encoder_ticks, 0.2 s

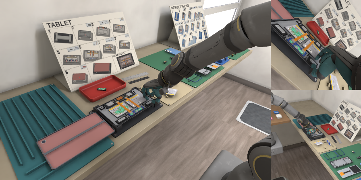R joints 16 7 1 127 39 15 -51, 459 -67 883, -4 0 -100, 100 2 -4, 8, tips 15 24 90, 15 54 91, 6 37 62. Torso joints 492. Base. Camera 127 355 1303, 58 -58 -57, -69 -72 4
2230,2129,2056,3496,2490,2219,1464,8,15,24,90,15,54,91,6,37,62,492,0,0,2048

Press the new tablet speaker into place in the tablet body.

2158,2136,1993,3470,2301,2277,1668,8,15,25,90,14,53,91,6,37,62,492,0,0,2048
